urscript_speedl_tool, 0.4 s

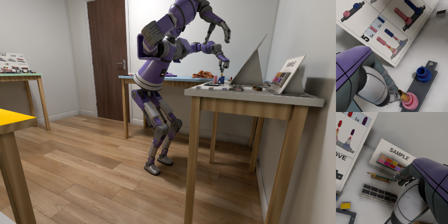R 242 -147 862, 0 100 0, 78 0 -62, 96, tips 15 -12 123, 21 106 124, 4 106 125, -13 107 122. L 466 -5 1380, 0 100 0, -55 0 83, 0, tips 15 -38 125, 17 -50 125, 6 -43 74, -10 -41 66. Base. Camera 929, 1 26 97, 100 -2 0

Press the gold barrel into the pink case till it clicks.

speedl(in_tool([0.000, 0.000, 0.000, 0.00, 0.00, 0.00]), a=5) # right
rq_move(0) # right
set_thumb([0.000, 0.000, 0.000]) # right
set_index([0.000, 0.000, 0.000]) # right
set_middle([0.000, 0.000, 0.000]) # right
set_ring([0.000, 0.000, 0.000]) # right
speedl(in_tool([0.000, -0.001, 0.026, 0.02, 0.01, 0.00]), a=5) # left
rq_move(255) # left
set_thumb([-0.001, 0.000, -0.004]) # left
set_index([0.001, 0.008, -0.003]) # left
set_middle([0.000, 0.000, -0.003]) # left
set_ring([0.000, 0.000, -0.003]) # left
set_base([0.000, 0.000, 0.000])
